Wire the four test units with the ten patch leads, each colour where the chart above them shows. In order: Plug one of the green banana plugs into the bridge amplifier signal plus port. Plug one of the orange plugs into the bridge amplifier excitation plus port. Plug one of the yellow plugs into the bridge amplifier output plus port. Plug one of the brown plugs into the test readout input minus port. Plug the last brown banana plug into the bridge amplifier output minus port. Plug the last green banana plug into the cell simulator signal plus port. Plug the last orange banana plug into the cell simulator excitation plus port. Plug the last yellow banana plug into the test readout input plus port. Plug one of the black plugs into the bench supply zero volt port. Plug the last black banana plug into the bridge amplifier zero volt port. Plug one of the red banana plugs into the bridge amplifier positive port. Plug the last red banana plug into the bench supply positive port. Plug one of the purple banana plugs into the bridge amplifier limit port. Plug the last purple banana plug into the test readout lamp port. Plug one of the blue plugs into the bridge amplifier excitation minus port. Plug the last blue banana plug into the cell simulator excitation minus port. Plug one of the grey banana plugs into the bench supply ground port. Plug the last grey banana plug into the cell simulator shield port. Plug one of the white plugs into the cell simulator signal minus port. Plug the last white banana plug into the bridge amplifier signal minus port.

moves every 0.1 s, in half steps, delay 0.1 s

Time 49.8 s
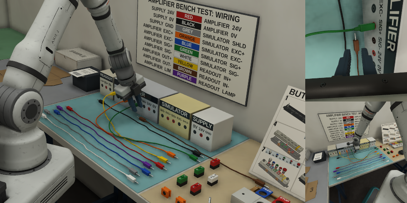C523 R493666603528593524570463561020e447536542

hold
hold
hold
R504510505
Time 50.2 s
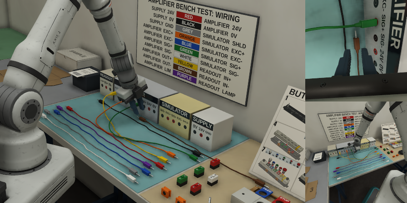C523 R494667602528593524570463561020e448536543

R508522507
R511534510
R513536509
R510532508502498499500
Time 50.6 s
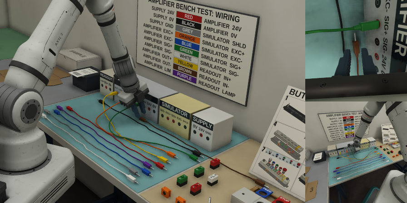C523 R496674604528593524570463561020e451541547

R507522506
R503512503500500500500
hold
hold
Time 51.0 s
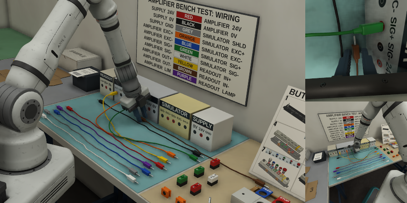C523 R497677605528593525570463561020e453543549

R500500500500500500480
hold
hold
hold
hold
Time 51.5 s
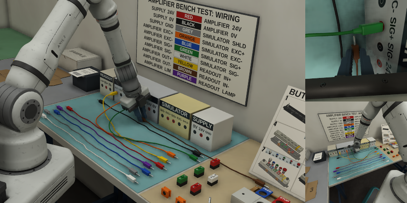C523 R497677605528593525570462561012e453543549

hold
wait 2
R497488497
R490468493
R482436490
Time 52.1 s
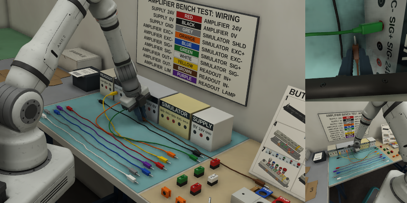C523 R497676605528593525570463561011e452543548

R472420495
R454430523
R437454555
R437478573
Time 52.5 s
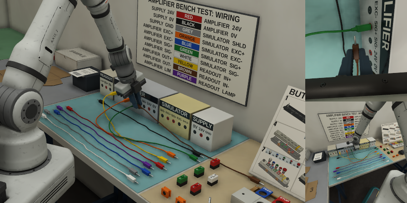C523 R490661605528593525570462561011e444534541

R444496570500502500500
R458502552499512503500
R468502537498522505500
R474502525496530506500
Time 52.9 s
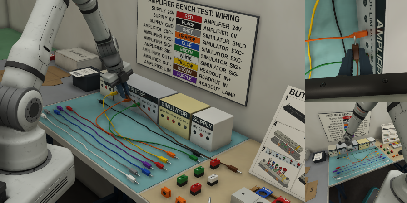C523 R478659621529593522574464557011e436537549

R476500524496536506500
R476500524495538509500
R473500523495536509500
R472502521497536508500
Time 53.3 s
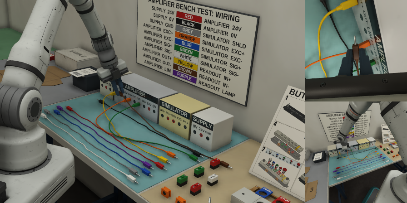C523 R472659626528595511588470536011e434541554

R471500522500538509500
R471500524500538509500
R473500523498536510500
R471500522498536510500
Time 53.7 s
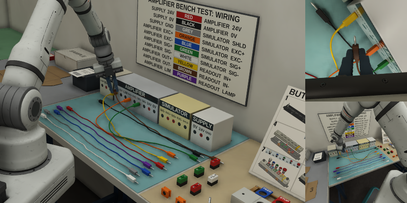C523 R466659631523597503597477510011e432545559

R468498521500538509500
R467498519502538510500
R467500519502538510500
R467498519502536510500
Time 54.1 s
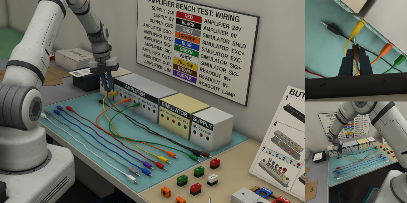C523 R459659636516599497597484482011e431549563

R467498519502536510500
R468500521504538509500
R471504522503538507500
R477510526503536507500
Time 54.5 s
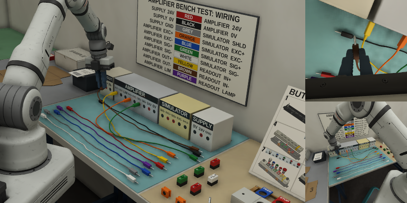C523 R452659641508600496589491455011e430552566

R487518528506536508500
R498522525508538507500
R508524523507536506500
R513522518504524505500
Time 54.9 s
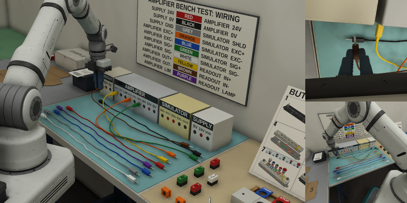C523 R450663646502600499573498431011e432557569

R515520513503514503500
R510512507
hold
R500498500500500500500
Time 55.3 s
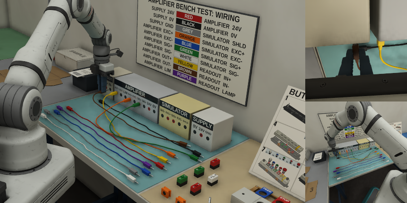C523 R453667649500600500566500425011e433560571

hold
hold
R502498504
R505498506
